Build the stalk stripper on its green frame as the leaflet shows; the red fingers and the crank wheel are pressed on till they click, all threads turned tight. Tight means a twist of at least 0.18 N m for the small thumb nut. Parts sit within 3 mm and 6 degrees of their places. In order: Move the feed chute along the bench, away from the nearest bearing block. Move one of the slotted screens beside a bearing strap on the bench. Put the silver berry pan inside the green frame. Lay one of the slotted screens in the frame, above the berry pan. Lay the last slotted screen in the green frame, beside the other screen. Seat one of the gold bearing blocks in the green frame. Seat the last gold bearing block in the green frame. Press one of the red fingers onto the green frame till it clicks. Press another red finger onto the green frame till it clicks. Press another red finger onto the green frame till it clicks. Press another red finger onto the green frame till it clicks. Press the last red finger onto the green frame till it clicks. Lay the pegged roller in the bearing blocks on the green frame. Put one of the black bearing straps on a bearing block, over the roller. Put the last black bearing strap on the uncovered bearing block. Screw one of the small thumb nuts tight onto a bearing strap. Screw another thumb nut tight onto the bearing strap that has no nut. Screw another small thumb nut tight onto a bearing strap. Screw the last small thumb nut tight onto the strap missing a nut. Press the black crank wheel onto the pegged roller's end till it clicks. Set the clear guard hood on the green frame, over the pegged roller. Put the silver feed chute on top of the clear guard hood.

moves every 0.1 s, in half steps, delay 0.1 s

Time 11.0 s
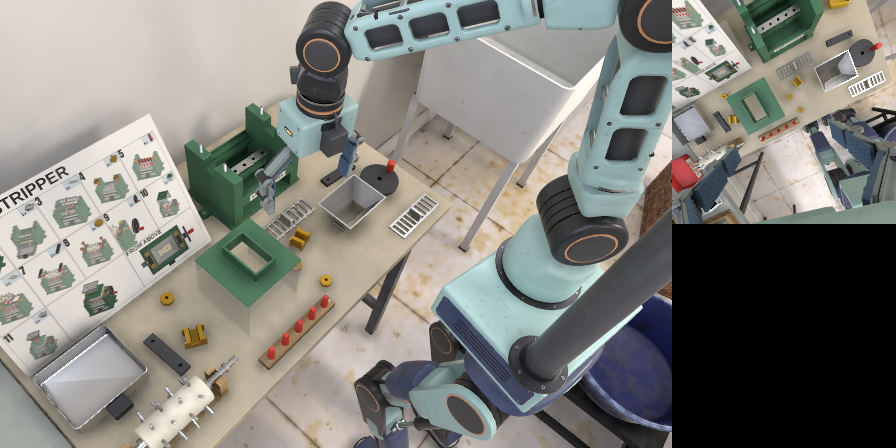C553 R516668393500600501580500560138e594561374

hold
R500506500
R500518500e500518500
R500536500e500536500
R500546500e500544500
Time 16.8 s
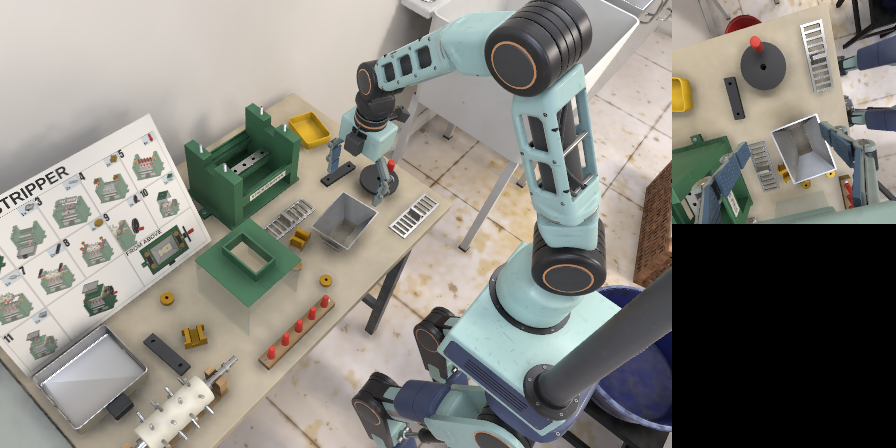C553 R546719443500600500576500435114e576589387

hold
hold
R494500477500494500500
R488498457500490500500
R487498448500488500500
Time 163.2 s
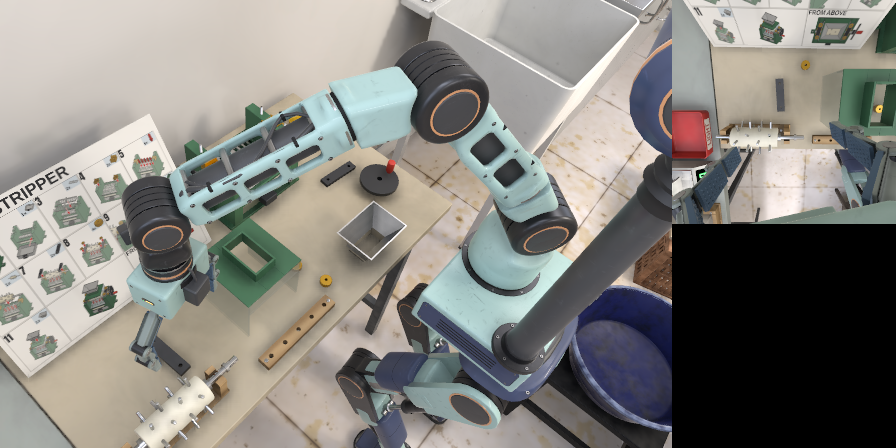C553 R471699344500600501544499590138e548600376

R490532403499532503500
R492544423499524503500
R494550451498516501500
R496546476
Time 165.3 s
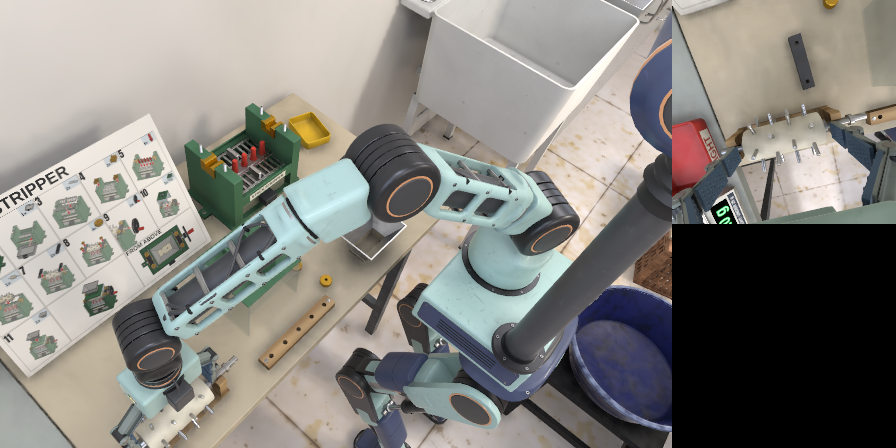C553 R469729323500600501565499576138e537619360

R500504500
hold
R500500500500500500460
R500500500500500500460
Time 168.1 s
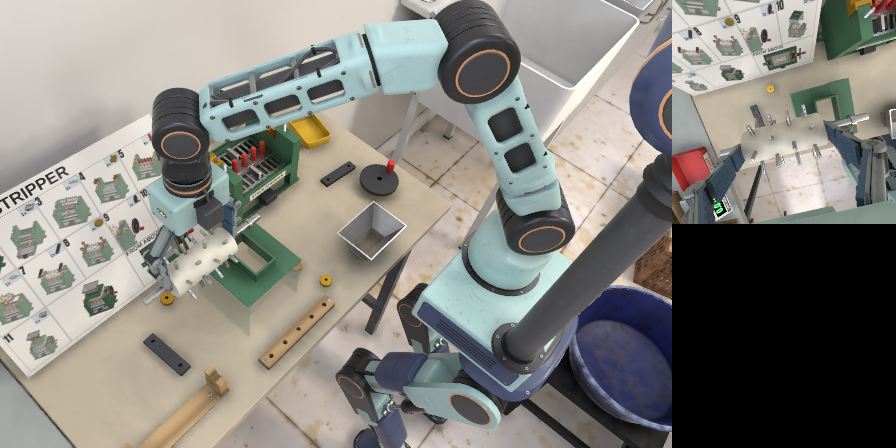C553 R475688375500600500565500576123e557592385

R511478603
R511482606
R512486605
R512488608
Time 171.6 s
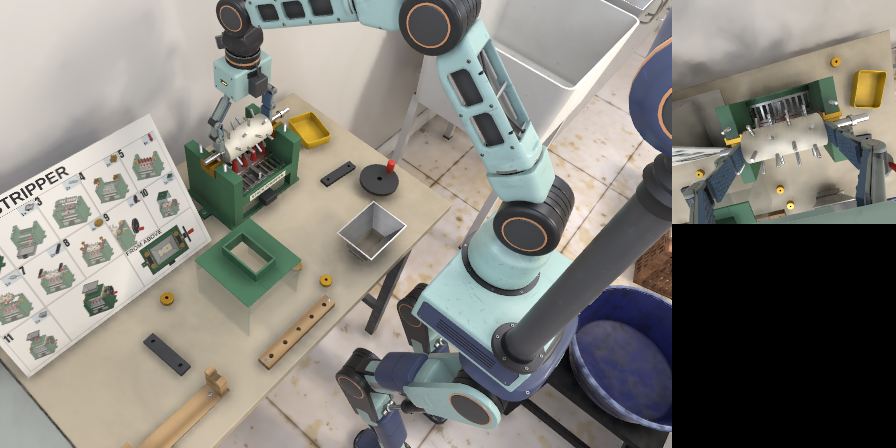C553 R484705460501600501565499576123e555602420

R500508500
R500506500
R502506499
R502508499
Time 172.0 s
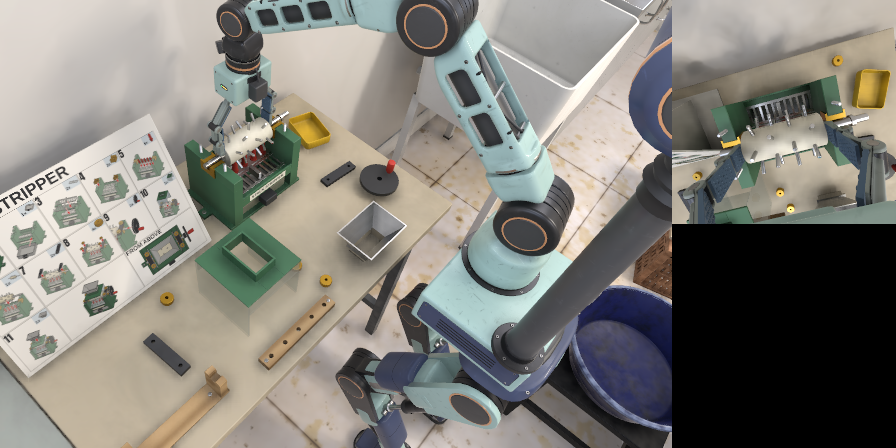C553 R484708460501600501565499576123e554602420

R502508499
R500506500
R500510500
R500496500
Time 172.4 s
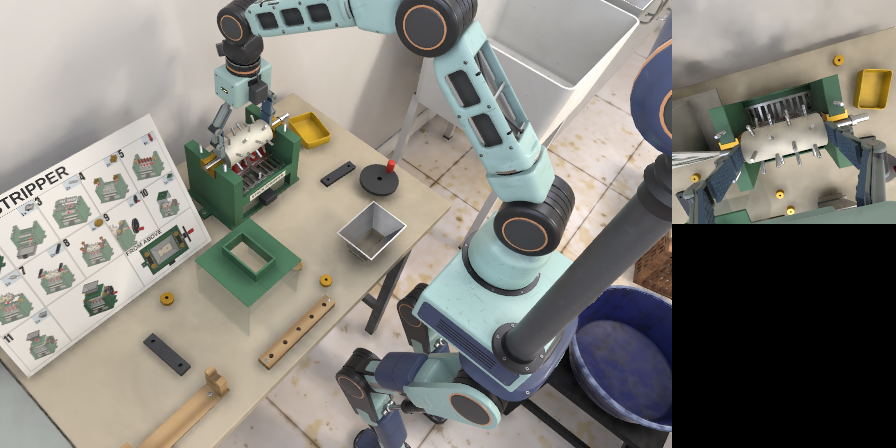C553 R484709460500600501565499576123e553603421

hold
hold
hold
hold
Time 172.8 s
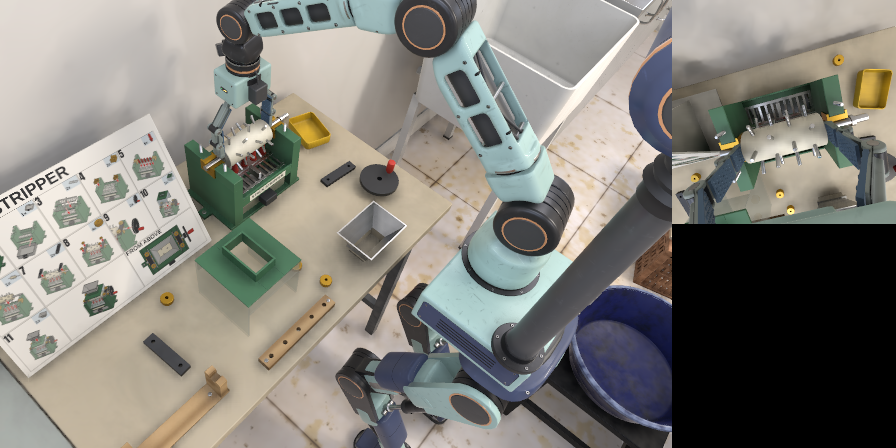C553 R484709460501600501565499576123e554603421

hold
R500500500500500500510
R500500500500502500509
hold
R502502499500500500500
R502494499
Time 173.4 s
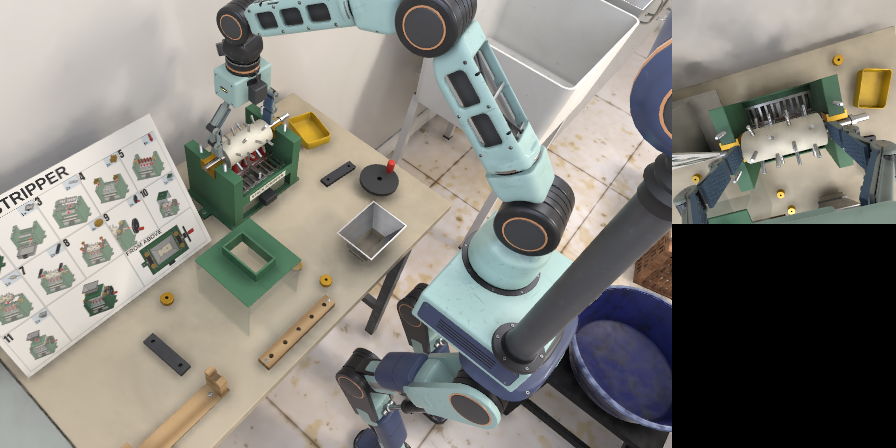C553 R484709460501600501566499575132e553603421

R500468500
R499440496500502500482
R498418482500506500500
R492418462500514500500
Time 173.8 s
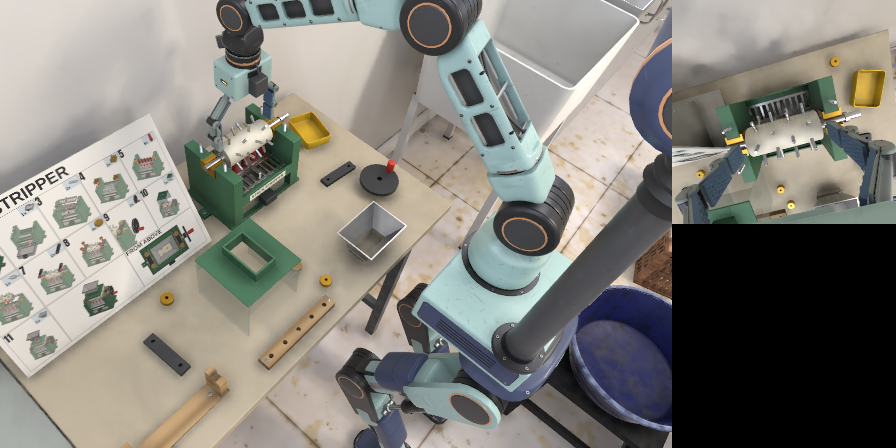C553 R484702460500600501566499575127e555601419

R484450436500526500500
R479486418500534500500
R477506407499536498500
R479512408499536498500
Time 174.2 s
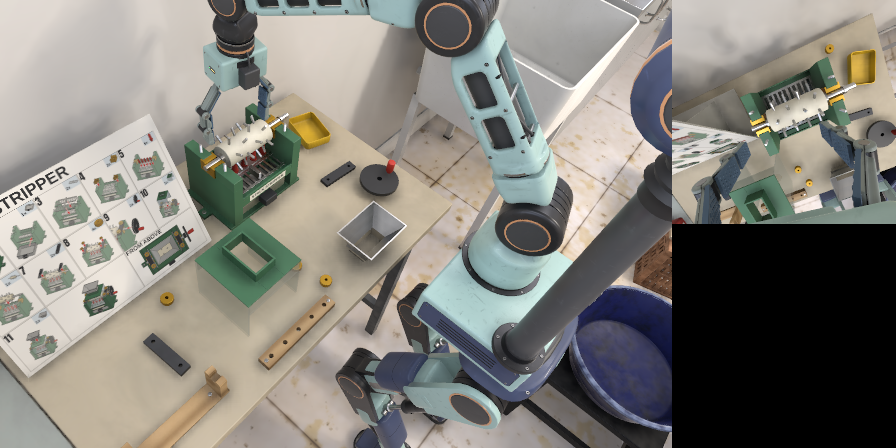C553 R481691448500600501578499562114e558596411

R479514408500538500500
R478514409500538500500
R478514409498536501500
R478516409498536501500
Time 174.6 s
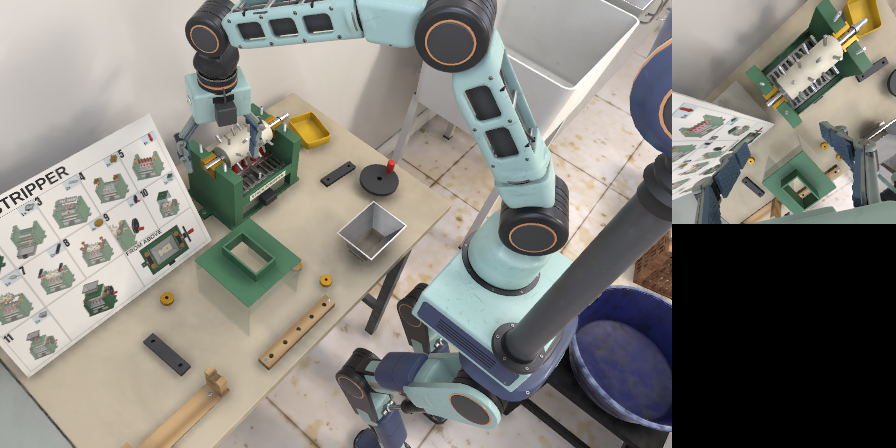C553 R476694427500600502593499538114e555595402

R478514406500538500500
R478514406500538500500
R479514411500536500500
R478516409498536501500
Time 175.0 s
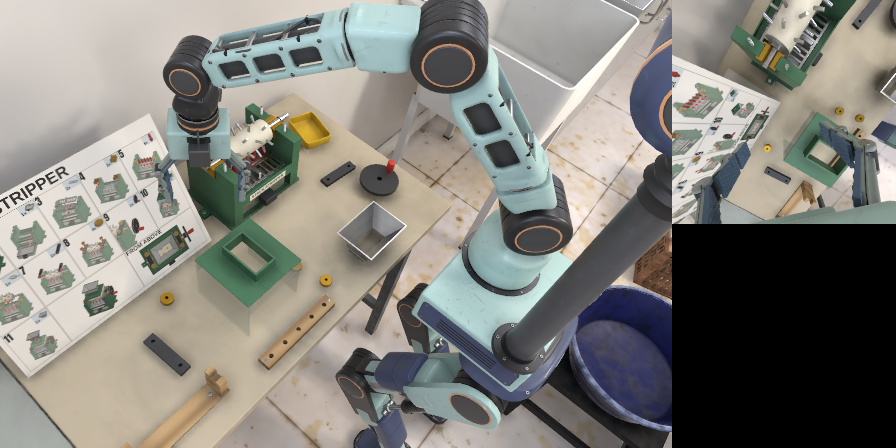C553 R471697407500600502599500510114e552596393

R477522407498536501500
R479528411500536500500
R479534411500536500500
R478542409498536501500
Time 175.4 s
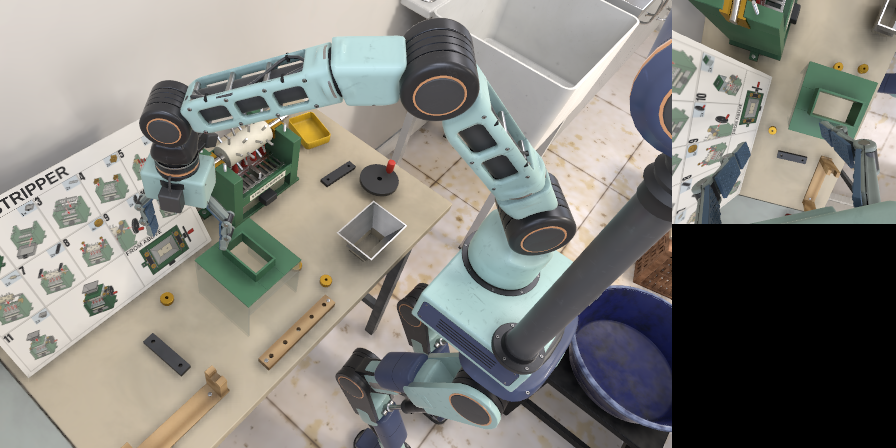C553 R466702388500600501598500482114e548600383

R478548409498536501500
R479554411500536500500
R480560417500534500500
R482566426498530501500
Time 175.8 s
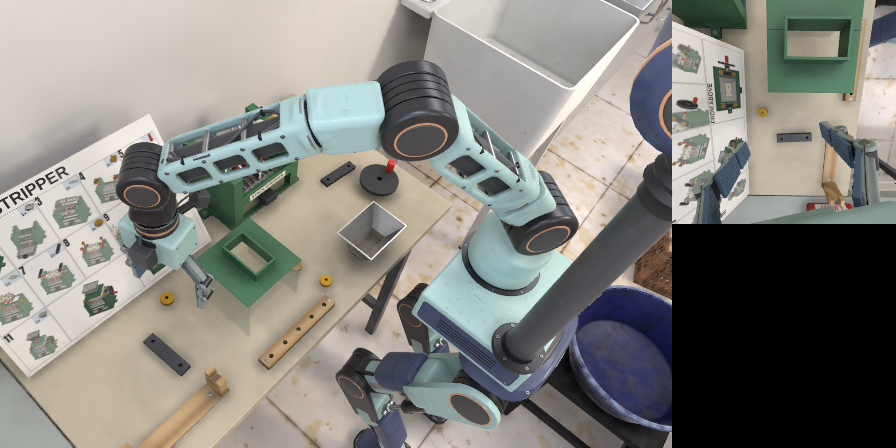C553 R461712368500600501590500456114e542608372

R487566444499522503500
R492560462499514503500
R496546483498508501500
R497530495
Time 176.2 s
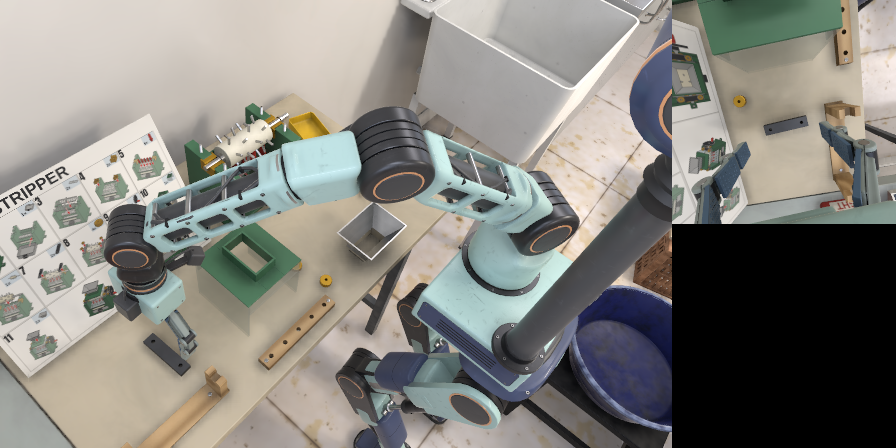C553 R458726355500600501580501441114e537618364

R498518501
R500512500
hold
R500504500
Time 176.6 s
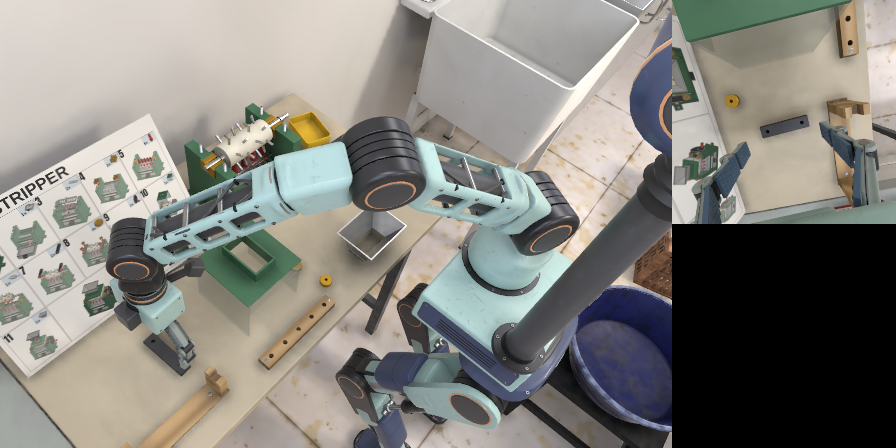C553 R458731354500600501580500440114e535620364

hold
hold
hold
R501520502
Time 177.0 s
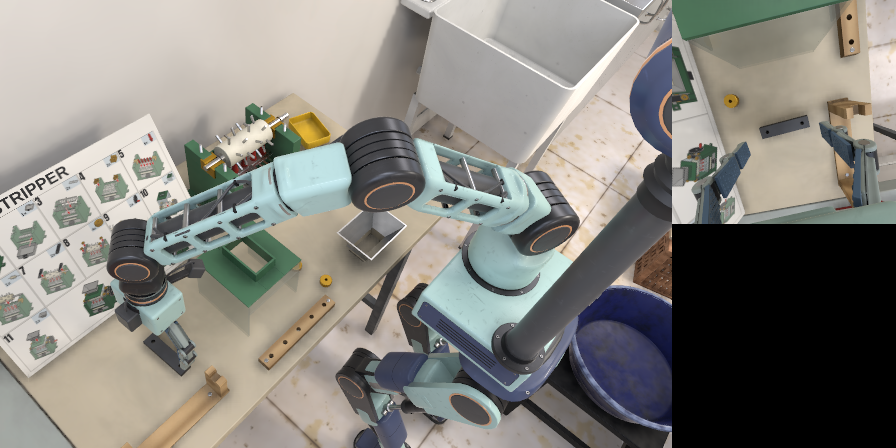C553 R458731354500600500580500440114e535621364

R503540501
R503550501
R501546502
R501536502501502502500
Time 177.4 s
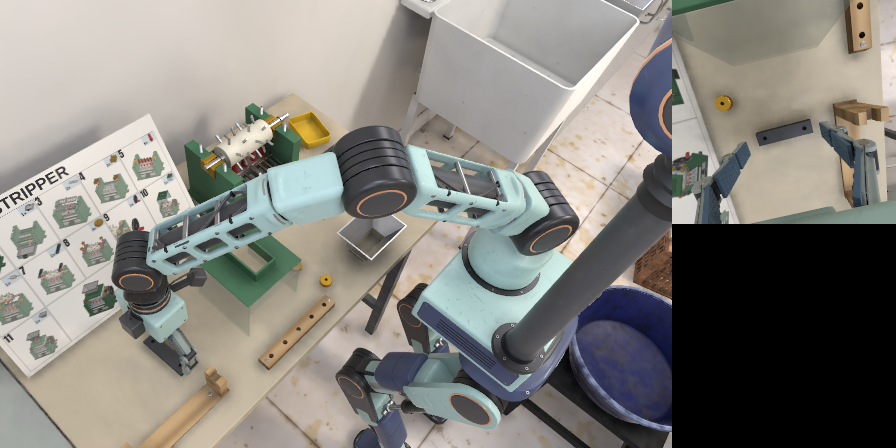C553 R458740354500600501580500440114e533624364

R500524500
R502516499500500500500
R500512500
hold
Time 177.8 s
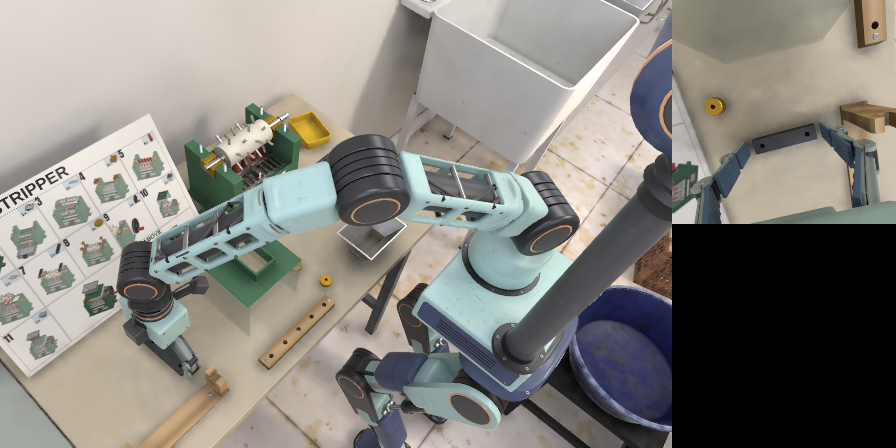C553 R459745355500600501579501439114e532627363

R500502500
R500502500500500500460
R500502500500500500460
R500500500500500500460
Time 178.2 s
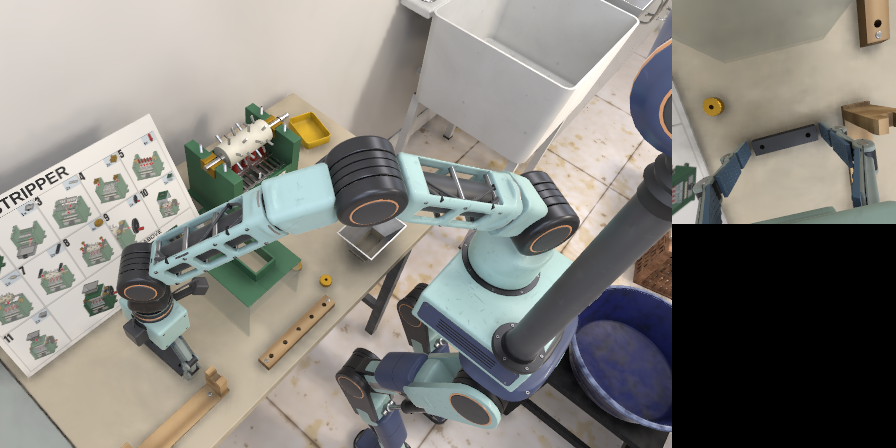C553 R459746355500600501579501439109e531628363

R500498500500500500460
R500500500500500500490
R500500500500500500490
R500500500500500500490
hold
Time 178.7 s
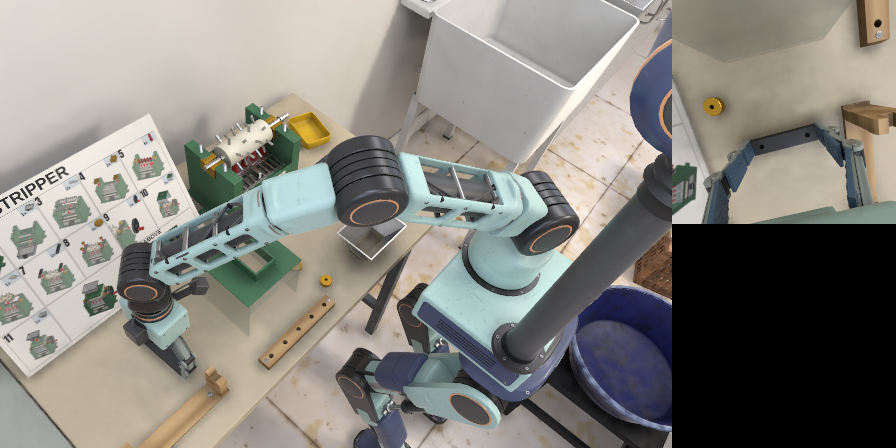C553 R458745355500600501579501439099e532627363

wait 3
R500476500
R501448504
R503424519
R506416537
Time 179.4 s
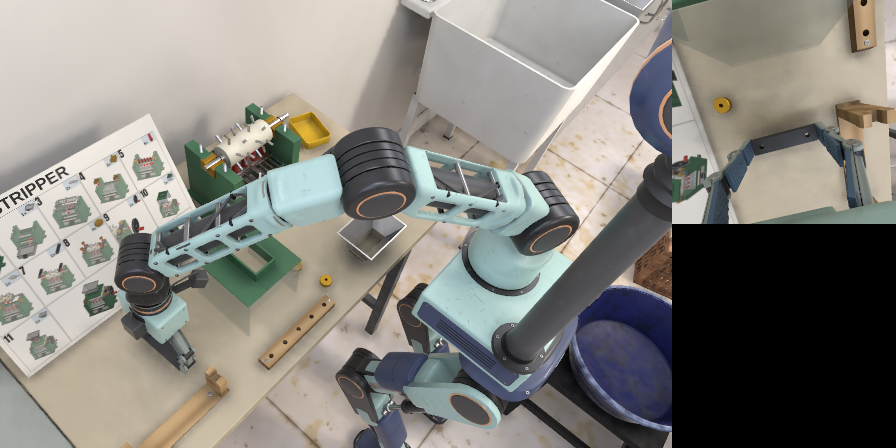C553 R459738355499600501579501439099e533624363

R506416556
R507424568
R510434575499502498500
R510438580
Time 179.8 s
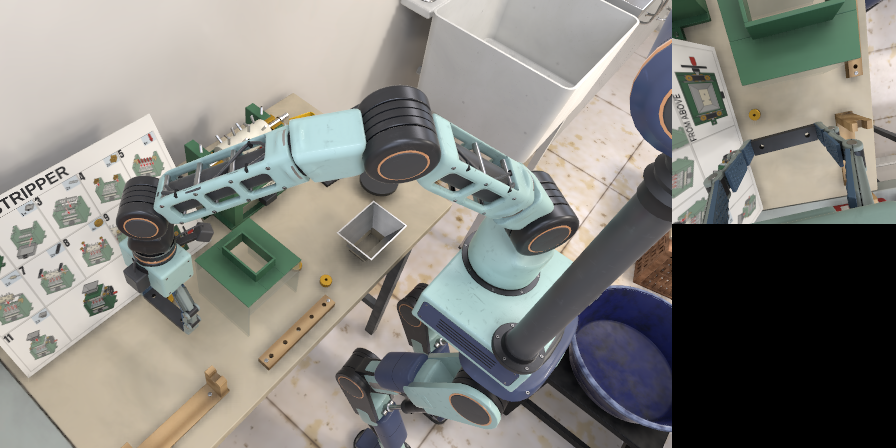C553 R461719370499600500579501439099e540611372

R511442584502502499500
R511446584502502499500
R510448587
R511450589500502500500
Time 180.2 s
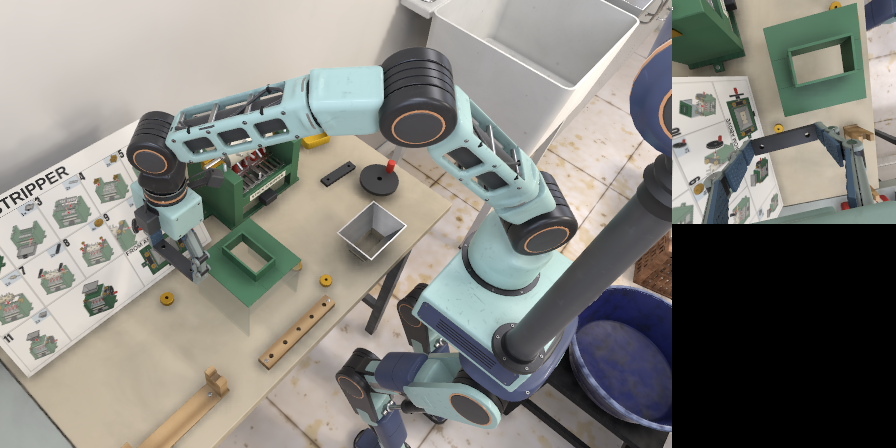C553 R463708386499600501578501438099e543605378

R510452590
R512454590
R511454592502502499500
R510456590
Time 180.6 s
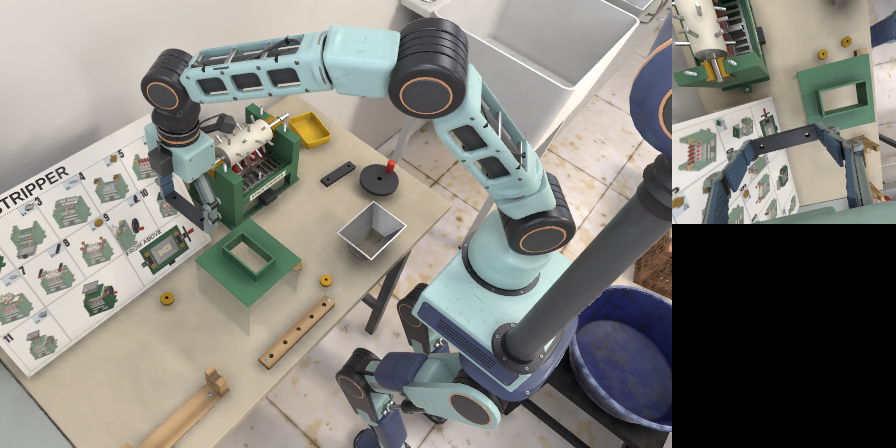C553 R466696409500600501577501437099e547600389

R511462592500502500500
R511468596500502500500
R512486598500502500500
R512506593500502500500
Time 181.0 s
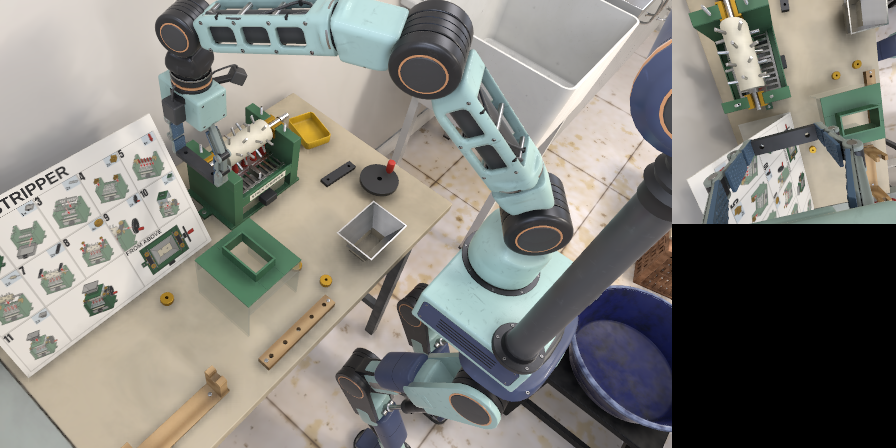C553 R468690427500600501577501436099e548600395

R510526575
R506536556
R503532537
R502524521
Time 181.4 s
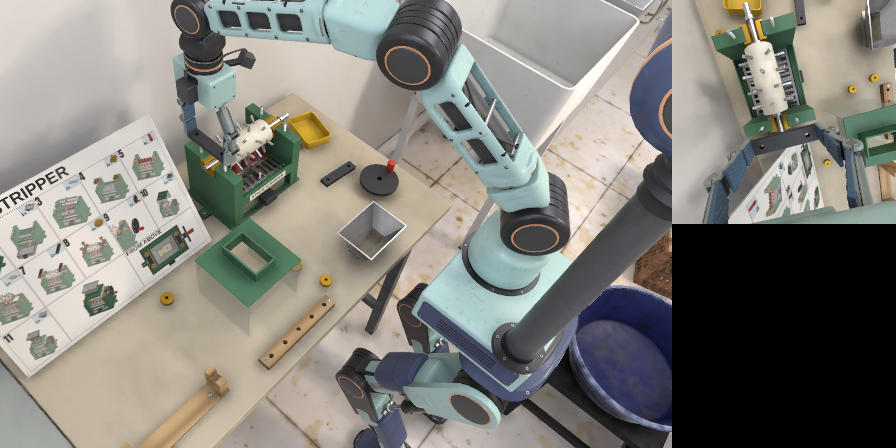C553 R470696442500600500576500435099e546603403

R501516509
R501512504
R501508502
R500504500500502500500
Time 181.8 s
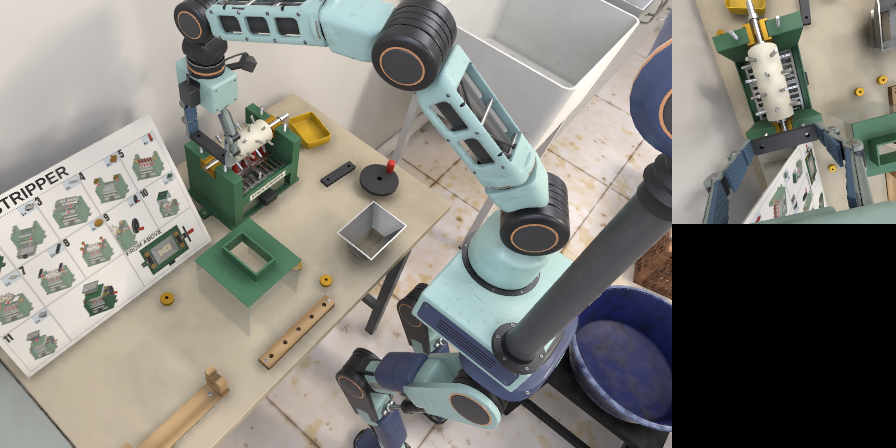C553 R470699444500600501576500435099e545605404

hold
R500500500
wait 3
R502502499
R503506501
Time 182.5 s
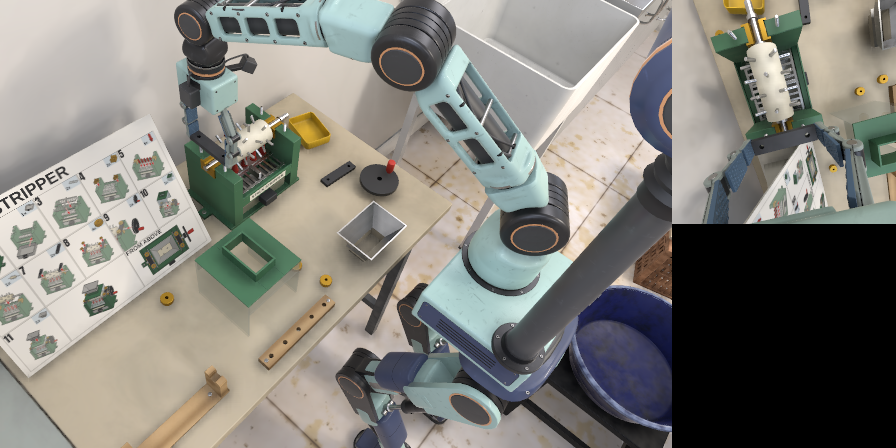C553 R470699444500600501576500435099e545605404

R501510502
R501512502
R500512500
R500510500
